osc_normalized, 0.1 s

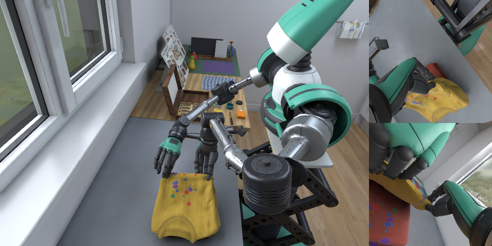R 466 203 131, 23 64 -73, -4 76 65, 2, tips 15 36 125, 21 53 126, 9 53 128, -13 47 122, -28 49 109. L 313 193 132, 1 60 -80, -2 80 60, 0, tips 14 -36 125, 21 -51 126, 5 -51 126, -13 -48 122, -28 -49 110. Base. Camera 356 834 783, 7 -83 -56, -99 -11 4

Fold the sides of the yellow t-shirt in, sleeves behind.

[-0.001, -0.031, -0.035, 0.005, -0.003, -0.003, 1.00, 0.000, 0.000, 0.000, 0.000, 0.000, 0.000, 0.000, 0.000, 0.000, 0.000, 0.000, 0.000, 0.000, 0.000, 0.000, 0.005, -0.030, -0.037, 0.014, 0.000, -0.007, 1.00, 0.000, 0.000, 0.000, 0.000, 0.000, 0.000, 0.000, 0.000, 0.000, 0.000, 0.000, 0.000, 0.000, 0.000, 0.000, 0.000, 0.000, 0.000]
